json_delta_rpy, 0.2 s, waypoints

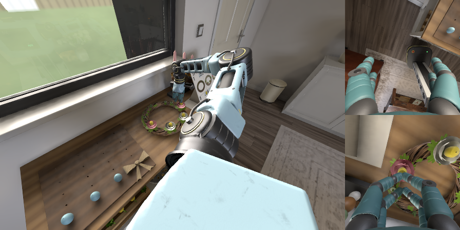R 288 -658 98, 0 0 -100, -7 100 0, 0, tips 18 -5 130, 19 5 130, -19 6 131, -19 -6 131. L 345 305 283, 0 0 -100, 0 -100 0, 112, tips 19 66 131, 19 -66 131, -19 -66 131, -19 66 131. Base. Head -67 45. Camera 84 -76 581, 27 -65 -71, -92 -39 0

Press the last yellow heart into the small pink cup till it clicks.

{"right": {"position": {"x": 0.6, "y": 2.7, "z": 20.3}, "rotation": {"roll": -0.1, "pitch": -0.2, "yaw": 0.2}, "grip": 0.32, "thumb": {"thumb_x": 0.0, "thumb_y": -24.0, "thumb_z": 1.0}, "index": {"index_x": 0.0, "index_y": 23.8, "index_z": 1.0}, "middle": {"middle_x": 0.0, "middle_y": 22.2, "middle_z": 0.0}, "ring": {"ring_x": 0.0, "ring_y": -22.3, "ring_z": 0.0}}, "left": {"position": {"x": -0.1, "y": 0.5, "z": -0.2}, "rotation": {"roll": 0.0, "pitch": -0.1, "yaw": 0.0}}, "base": {"forward": 0.0, "left": -0.1, "turn_left": 0.0}, "head": {"pan": 0.2, "tilt": -0.1}}
